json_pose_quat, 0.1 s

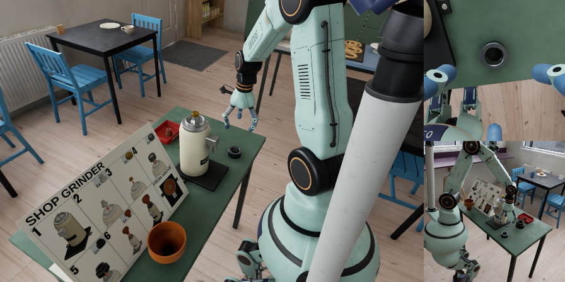R 273 -270 169, -1 1 -100, -63 -77 0, 88, tips 0 -52 146, 45 26 147, -45 26 146. Base. Camera 35 508 742, 32 -70 -64, -89 -46 6
{"arm": {"position": [0.273, -0.270, 0.169], "rotation": [0.001, -0.942, 0.336, 0.006], "gripper": 0.088, "thumb": [0.000, -0.052, 0.146], "index": [0.045, 0.026, 0.147], "middle": [-0.045, 0.026, 0.146]}, "base": [0.000, 0.000, 0.000]}

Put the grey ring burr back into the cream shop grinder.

{"arm": {"position": [0.273, -0.270, 0.106], "rotation": [0.001, -0.952, 0.307, 0.002], "index": [0.046, 0.025, 0.146], "middle": [-0.045, 0.027, 0.146]}}
